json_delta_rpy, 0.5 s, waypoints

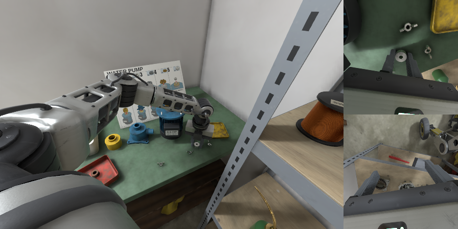R 13 -457 46, 0 0 -100, 0 100 0, 110. L 495 219 14, 0 0 -100, 34 -94 0, 27. Base. Head 39 39. Camera 107 54 520, 60 49 -63, 63 -78 0

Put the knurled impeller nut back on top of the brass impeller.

{"left": {"position": {"x": 0.0, "y": 0.2, "z": 8.9}, "grip": 0.00}, "base": {"forward": -0.6, "left": 0.0, "turn_left": 0.0}}
